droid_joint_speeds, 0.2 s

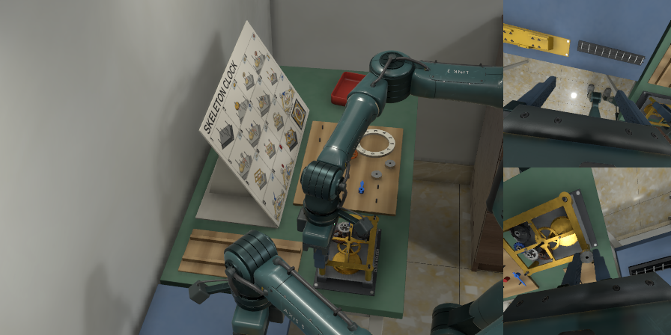R joints 91 7 -97 82 -88 84 81, 455 38 76, 0 0 -100, 10 100 0, 22. L joints 97 51 -88 85 94 -97 34, 515 307 172, 0 0 -100, 0 -100 0, 110. Torso joints 339. Base. Camera 323 913 1139, 21 -70 -68, -97 -22 -7

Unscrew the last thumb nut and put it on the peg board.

[-0.02, 0.01, 0.02, 0.02, -0.03, 0.02, -2.26, 1.00, 0.00, 0.00, 0.00, 0.00, 0.00, 0.00, 0.00, 0.00, 0.000, 0.000, 0.000, 0.00]
